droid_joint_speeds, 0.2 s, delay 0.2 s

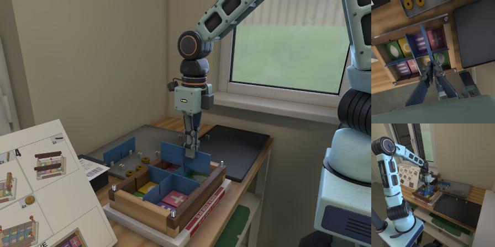R joints -47 19 -39 118 16 48 0, 426 91 918, 0 0 -100, -3 -100 0, 3. Torso joints 303. Base. Camera 128 668 1237, 45 -82 -35, -87 -49 2

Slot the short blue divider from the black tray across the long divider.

[0.03, 0.05, 0.03, 0.03, 0.04, -0.07, -0.04, 1.00, 0.000, 0.000, 0.000, 0.00]
